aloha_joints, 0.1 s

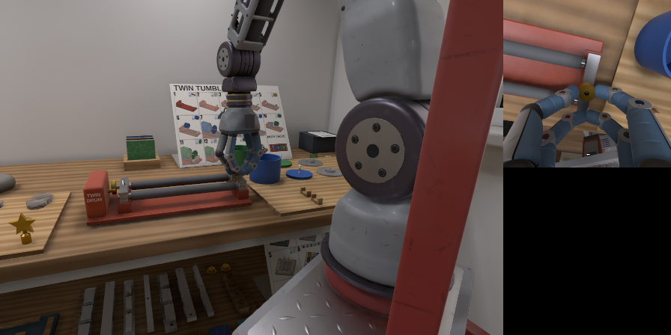R joints 17 15 129 0 40 91, 660 -109 78, -7 2 -100, -29 -96 0, 18, tips 18 -17 146, 18 17 146, -18 3 141, -18 -6 142. Torso joints 382. Base. Camera 205 420 290, 60 -75 -28, -78 -63 3
[0.289, 0.265, 2.255, 0.001, 0.692, 1.580, 0.14, 0.018, -0.017, 0.146, 0.018, 0.017, 0.146, -0.018, 0.003, 0.141, -0.018, -0.006, 0.142, 0.382, 0.000, 0.000, 0.000]

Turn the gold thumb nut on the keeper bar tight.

[0.287, 0.264, 2.255, 0.016, 0.696, 1.712, 0.00, 0.018, 0.013, 0.130, 0.018, -0.024, 0.120, -0.018, -0.024, 0.123, -0.018, 0.021, 0.124, 0.382, 0.000, 0.000, 0.000]
